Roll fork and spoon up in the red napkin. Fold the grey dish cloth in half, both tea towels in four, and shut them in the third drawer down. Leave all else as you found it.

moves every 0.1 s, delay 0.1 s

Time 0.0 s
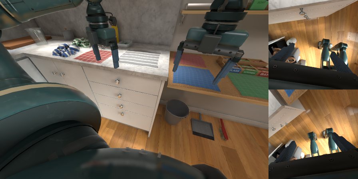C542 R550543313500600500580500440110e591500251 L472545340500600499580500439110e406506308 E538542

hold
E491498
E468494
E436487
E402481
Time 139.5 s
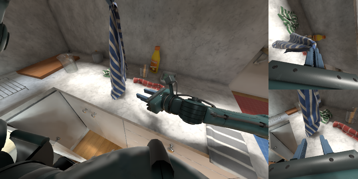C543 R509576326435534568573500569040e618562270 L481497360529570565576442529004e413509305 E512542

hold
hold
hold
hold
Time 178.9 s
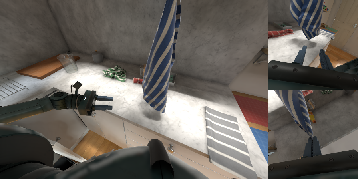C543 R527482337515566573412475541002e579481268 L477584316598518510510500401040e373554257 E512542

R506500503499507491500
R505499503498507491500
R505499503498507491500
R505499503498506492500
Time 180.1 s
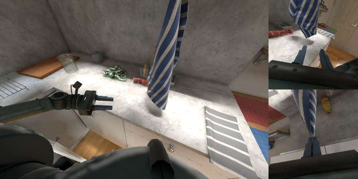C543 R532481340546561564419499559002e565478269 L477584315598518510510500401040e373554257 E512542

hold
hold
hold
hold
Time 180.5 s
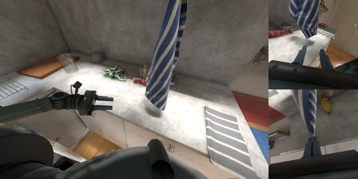C543 R532481340546561564419499559002e565478269 L477584315598518510510500401040e373554257 E512542

hold
hold
hold
hold
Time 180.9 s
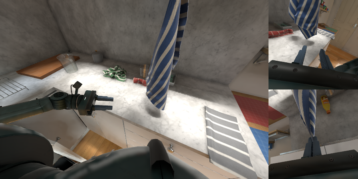C543 R532481340546561564419499559002e565478269 L477584315598518510510500401040e373554257 E512542

hold
hold
hold
hold
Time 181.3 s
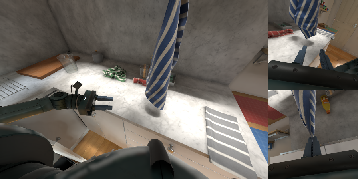C543 R532481340546561564419499559002e565478269 L477584315598518510510500401040e373554257 E512542

hold
hold
hold
hold
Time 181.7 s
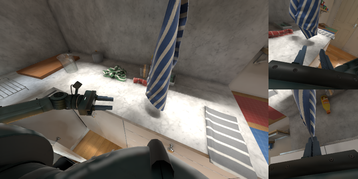C543 R532481340546561564419499559002e565478269 L477584315598518510510500401040e373554257 E512542

R498501499500498503500 L500498500
R496501498501496507500 L500495500e499501497
R497501498501495508500 L500494500500499500500e499502495
R496501498502495509500e514500496 L499494500e499502494
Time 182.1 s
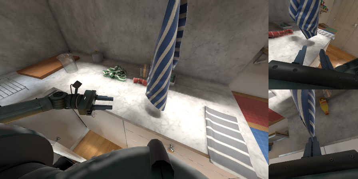C543 R531482340541563566418495556002e567479268 L477583315598518510510500401040e373554257 E512542

R495501498502495509500 L498494500500499500500e499502494
R495500497502494509500 L498493500500499500500e499502494
R495500497502494509500 L499493499e500504494
R495501498502494510500 L499493500500499500500e501506495
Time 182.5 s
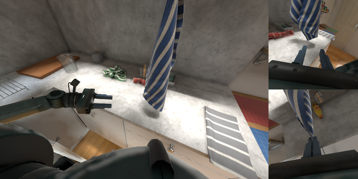C543 R529482339526566571415481548002e575479268 L476580316598518512512500401040e373555254 E512542

R494500498502493510500 L499493500e500506494
R495500498502493510500 L498493500500499501500e500505494
R495500497503493511500 L499492500e500506494
R494500498503493511500 L499492500500499500500e500505494
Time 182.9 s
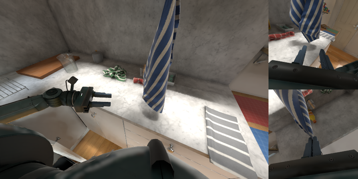C543 R527482338511567574414469541002e581481268 L475577315597519513513500401040e373557252 E512542

R494499498503493511500 L499492500500498500500e500504494
R494499498502493512500 L498492500e500505494
R495500499502492512500 L498492500500499500500e501506495
R495499499503492512500 L499491500500499500500e501506495
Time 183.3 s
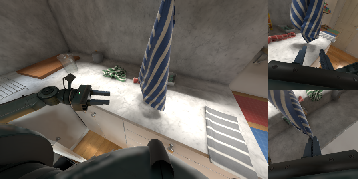C543 R524482337490564576418452529002e590485269 L475573316597519515516500401040e373559249 E512542

R495499500503492512500 L499492500500499500500e499502495
R495499499502492512500 L498491500500499500500
R495500499498491511500 L498491500500498500500
R495501499495491509500 L498491500
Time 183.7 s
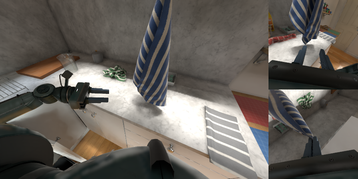C543 R522481336473559576423439520002e596490269 L474570315597519517517500401040e373560248 E512542

R495500500493491508500 L498492500500499500500
R495500499493491508500 L498492500500499500500
R496501499493491508500 L499492500
R496500499493491508500 L499492500500499500500
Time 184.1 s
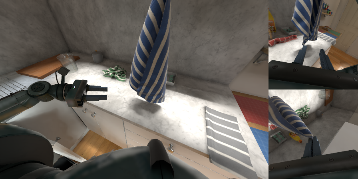C543 R520482336456561566429431516002e598494273 L473567315596519519519500402040e374560247 E512542

R496500499494491507500 L499492500500499501500
R495501499494492507500 L498493500
R496500498494492507500 L498493500500499500500
R496499498494492507500 L499493500
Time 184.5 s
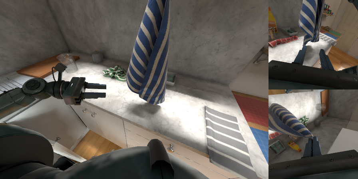C543 R518482335442562553435426515002e598498276 L473563315596520520520500402040e373560246 E512542

R497499499494493506500 L499493499500499500500
R497500499495493506500 L499493500500499500500
R497500499495493506500 L498494500500499500500
R497500499495493506500 L499494500500499500500
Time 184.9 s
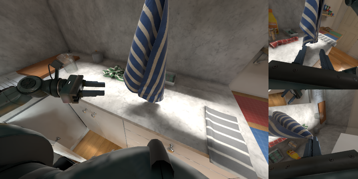C543 R517482335430559539441421515002e597503280 L472560315596520522522500402040e374560245 E512542

R496499499495493506500 L499494500500499500500
R497499499495494505500 L499494500500499500500
R498499499497496504500
hold
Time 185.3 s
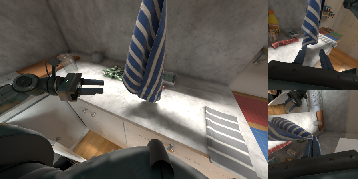C543 R515481334422556528446418516002e595505282 L471558315595521523523500403040e374560245 E512542

R500500500500500500500 L500500500
hold
R500500500
hold
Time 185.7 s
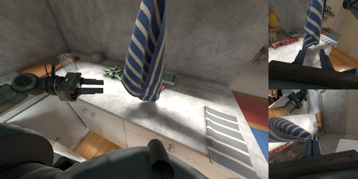C543 R515481334422556527446417516002e595505282 L471558315595520523523500403040e373560245 E512542

hold
hold
hold
hold
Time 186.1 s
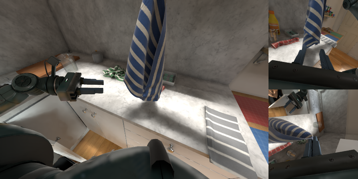C543 R515481334422556527446417516002e595505282 L471558315595520523523500403040e373560245 E512542

hold
hold
hold
hold
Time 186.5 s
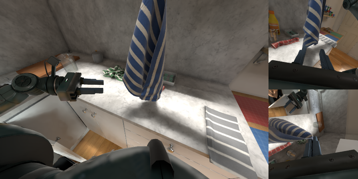C543 R515481334422556527446417516002e595505282 L471558315595520523523500403040e373560245 E512542

hold
hold
hold
hold
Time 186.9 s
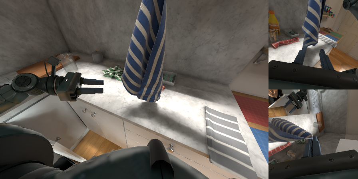C543 R515481334422556527446417516002e595505282 L471558315595520523523500403040e373560245 E512542

hold
hold
R500500500500503500500
R500500500500506501500e506496495
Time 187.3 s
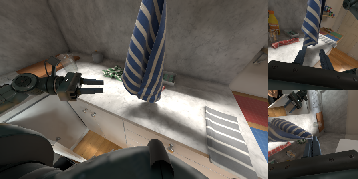C543 R515481334422556527446417516002e595505282 L471558315595520523523500403040e373560245 E512542

R500499500500509501500
R500499499500512500500
R499500499500513500500
R500500500500513500500
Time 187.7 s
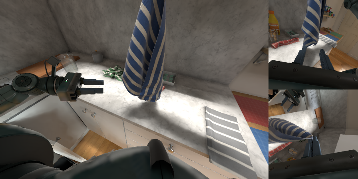C543 R515482334426556537448417522002e598503280 L471558315595520523523500403040e373560245 E512542

R501500500500511501500
R500499500500508501500
R500500500500504500500
R500500500
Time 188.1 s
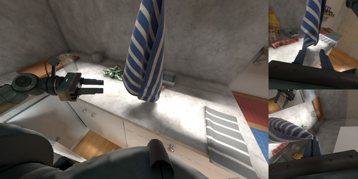C543 R515481334432556548453417530002e600501277 L471558315595520523523500403040e373560245 E512542

hold
hold
hold
hold
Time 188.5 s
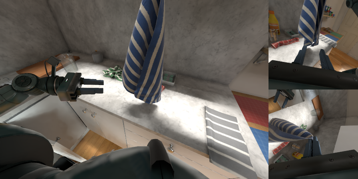C543 R515481334433556549453417530002e600501277 L471558315595520523523500403040e373560245 E512542

hold
hold
L501498500
L503497501500500499500
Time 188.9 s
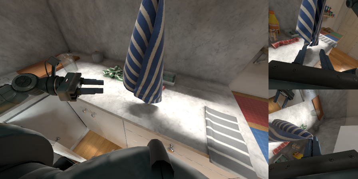C543 R515481334433556549453417530002e600501277 L471558315595520523523500403040e374560245 E512542

L504496501
L505496501500501498500e501502506
L506494501500501498500e502505508
L507493502500501498500e502505509
